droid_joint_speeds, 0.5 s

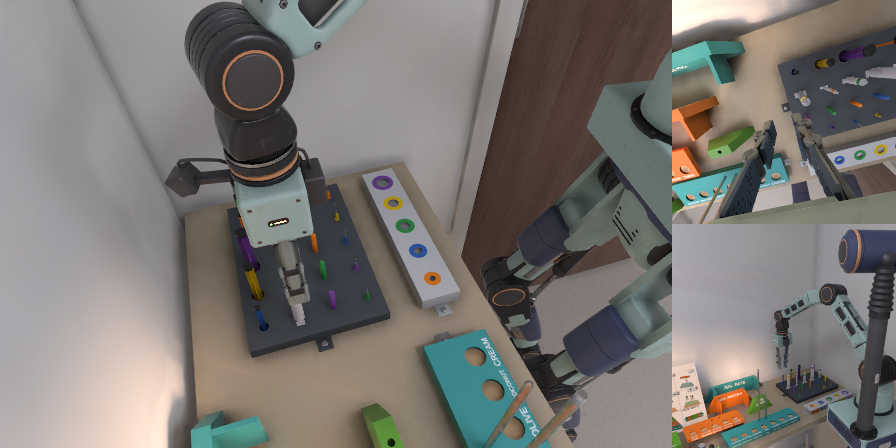R joints -8 43 12 80 -10 59 13, 589 153 169, -1 0 -100, 15 -99 0, 27. Torso joints 393. Base. Camera 538 466 608, -1 -67 -75, -99 9 -6

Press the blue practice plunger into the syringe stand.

[0.07, 0.47, -0.03, -0.52, -0.04, 0.05, -0.21, 0.80, 0.000, 0.000, 0.000, 0.000]
